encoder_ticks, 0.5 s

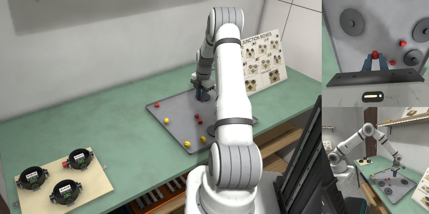R joints 84 49 88 0 43 -130, 122 -608 82, 0 -1 -100, -72 69 -1, 20. Torso joints 545. Base. Camera 189 457 824, 9 -79 -60, -99 -12 0
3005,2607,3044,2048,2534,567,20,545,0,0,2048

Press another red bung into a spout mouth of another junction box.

2880,2522,3194,2044,2473,709,0,545,0,0,2048
